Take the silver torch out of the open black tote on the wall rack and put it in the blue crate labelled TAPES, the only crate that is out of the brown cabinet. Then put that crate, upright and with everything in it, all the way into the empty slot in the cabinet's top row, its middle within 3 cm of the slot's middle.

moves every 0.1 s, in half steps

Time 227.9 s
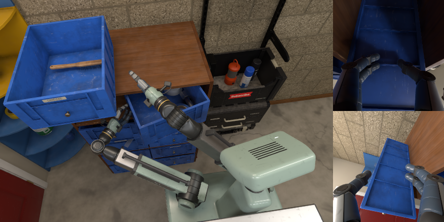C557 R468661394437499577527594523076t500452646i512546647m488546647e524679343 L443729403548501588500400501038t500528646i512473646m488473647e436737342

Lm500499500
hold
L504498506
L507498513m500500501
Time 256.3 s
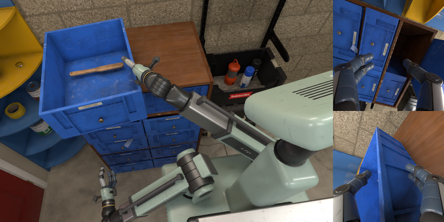C557 R463655408450536579560580502079t500453645i512545646m488553647e514646353 L417764332478504598475403498065t500541645i512459646m488460646e451749281

Rm500493500
hold
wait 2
R508492497
R516488495
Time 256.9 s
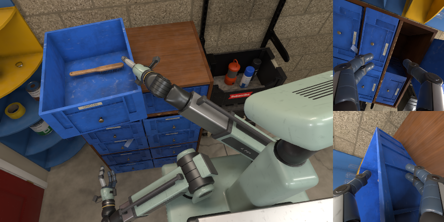C557 R463655408450536579560580502077t500452645i512545646m488547647e514646353 L417764332478504598475403498065t500541645i512459646m488460646e451749281

R523482490
R527480490
R527480490
R523484492
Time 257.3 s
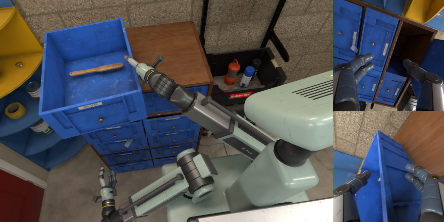C557 R467652406450535579560580502077t500452645i512545646m488547647e517644352 L417764332478504598475403498065t500541645i512459646m488460646e451749281

R516490495
hold
hold
hold
R502496502
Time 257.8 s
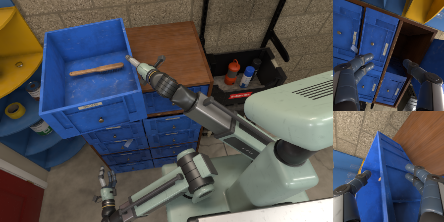C557 R468651405450535579560580502077t500452645i512545646m488547647e519643351 L417764332478504598475403498065t500541645i512459646m488460646e451749281

L502500502
Re498498500 L502504502e498506498
Re498498500 L502510502e498514500
Re498500500 L500516502e498520498
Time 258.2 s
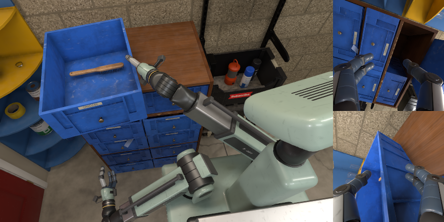C557 R468651405450535579560580502077t500452645i512545646m488547647e519643351 L417765332478504598475403498065t500541645i512459646m488460646e451750281

Re498500500 L500522502e498526498
Re496502500 L502528502e498530498
Re496502500 L502532502e500536498
R502496504e496502500 L502538502e500540498
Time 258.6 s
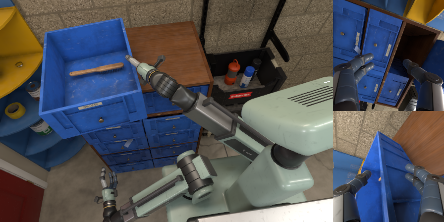C557 R468651405450536579560580502077t500452645i512545646m488547647e518643351 L417770332478504598475403498065t500541645i512459646m488460646e451754281

Re494502501 L502542500e498546498
Re494502501 L502546500e498550498
Re496504500 L502550502e498552498
Re496504500 L500554502e498556500
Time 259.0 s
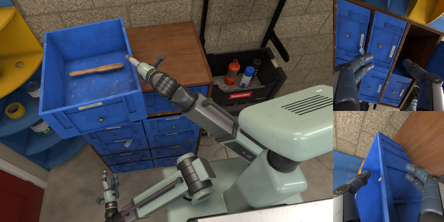C557 R468651405450536579560580502077t500452645i512545646m488547647e518644351 L417777332478504598475403498065t500541645i512459646m488460646e450761281

Re496504500 L500550502e498554500
R502498502e496504500 L500548502e498550500
Re494504501 L502538502e502544500
Re496502498 L502528502e500532500
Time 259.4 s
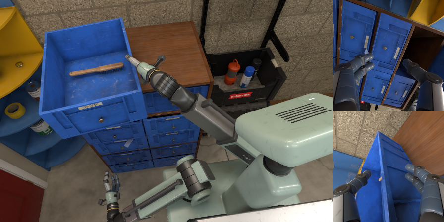C557 R468650405450536579560580502077t500452645i512545646m488547647e517644351 L417785332478504598475403498065t500541645i512459646m488460646e450769281

Re496502498 L502520502e500524500
Re498502498 L502516502e500520500
Re496504500 L502518502e500524500
Re496504502 L502530500e500536498
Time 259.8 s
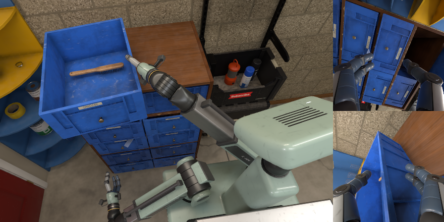C557 R468651405450536579560580502077t500452645i512545646m488547647e517645351 L417789332478504598475403498065t500541645i512459646m488460646e450773281

L500542500e502548500
Re496504502 L500550500e498554498
Re494504501 L500552502e498556500
Re496504500 L502546502e500550500
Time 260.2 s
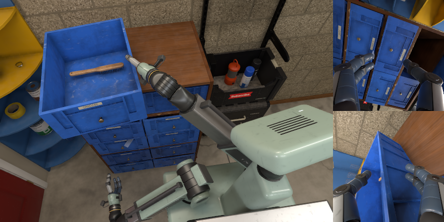C557 R468651405450536579560580502077t500452645i512545646m488547647e516646352 L417796332478504598475403498065t500541645i512459646m488460646e450780281

Re496504500 L502546502e500550500
Re496504500 L502546502e500550500
Re496504500 L502546502e500548500
R502498502500500500500e496504502 L502538502e500542500
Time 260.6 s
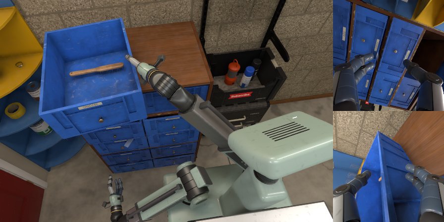C557 R468651405450536579560580502077t500452645i512545646m488547647e516646352 L417804332478504598475403498065t500541645i512459646m488460646e450788281

Re496504500 L502536502e500540500
Re496506500 L500534502e500538500
R502500502e496504500 L500530500e500536500
Re498504500 L500526500e500530498
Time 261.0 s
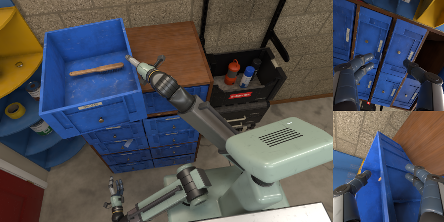C557 R468651405450536579560580502077t500452645i512545646m488547647e515647352 L417809332479504598475403498065t500541645i512459646m488460646e450794281

Re498502500 L502520500e500524498
Re498502500 L502516502e500520500
hold
hold
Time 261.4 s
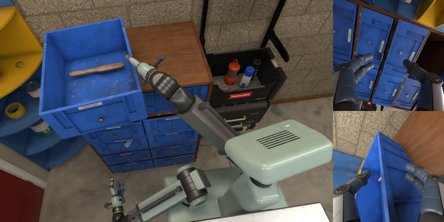C557 R468651405450536579560580502077t500452645i512545646m488547647e515647352 L417812332478504598475403498065t500541645i512459646m488460646e451797281

hold
hold
R497506506
R489512511
R481516514
